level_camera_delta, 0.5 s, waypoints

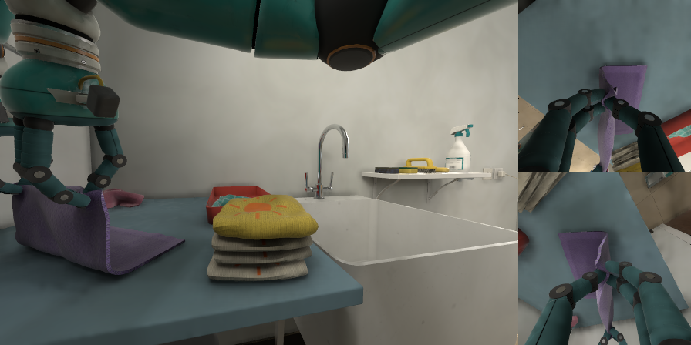R -229 37 226, -13 97 22, -38 16 -91, 0, tips 0 -6 145, 12 8 145, -12 7 148. L -425 37 300, 14 98 11, 36 -15 92, 0, tips 0 8 145, 12 -7 144, -12 -5 146. Base. Head -3 3. Camera 160, 0 5 100, 100 0 0

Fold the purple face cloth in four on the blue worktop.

R516522536492499504500t500527482i500479489m500474485 L514524536492501504500t500471481i500518491m500521488 B501500500 E505505
